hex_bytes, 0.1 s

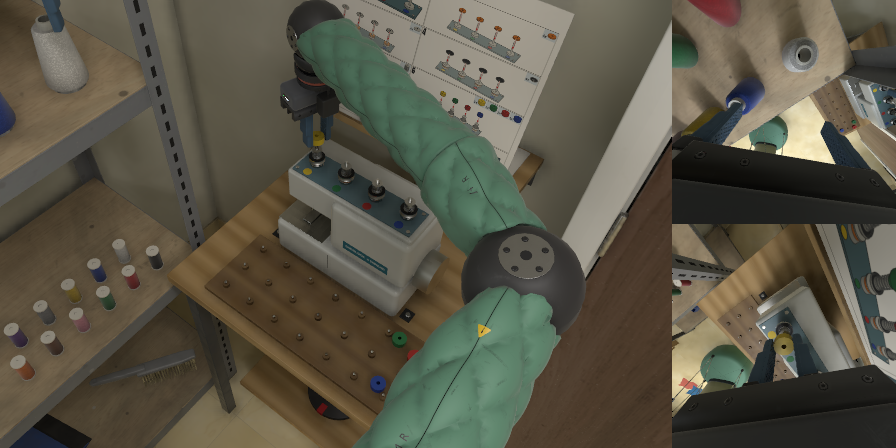R -19 727 784, 0 100 0, 84 0 54, 25. L -413 455 696, 0 100 0, 100 0 7, 110. Camera 1715, 2 78 63, 100 -2 0

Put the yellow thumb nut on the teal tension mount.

7FA803827800800800D56800801800800800800000
